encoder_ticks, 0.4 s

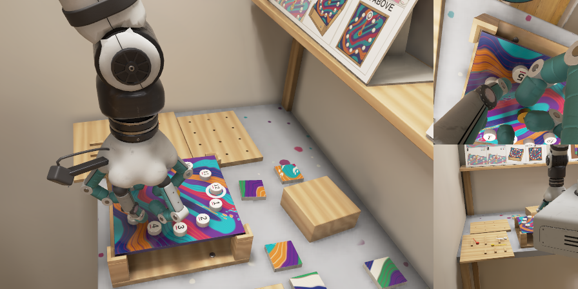R joints 53 23 136 0 20 -54, 275 -281 95, 0 0 -100, 100 2 0, 22, tips 0 -3 148, 26 -8 109, 16 22 108, -16 22 108, -26 -9 109. Torso joints 787. Base. Camera -55 -497 510, 77 25 -59, 35 -94 5
2648,2314,3598,2052,2281,1428,22,0,-3,148,26,-8,109,16,22,108,-16,22,108,-26,-9,109,787,0,0,2048

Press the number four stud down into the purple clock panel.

2674,2354,3565,2051,2273,1404,21,0,-1,147,26,-8,109,16,21,108,-16,22,109,-26,-9,108,787,0,0,2048
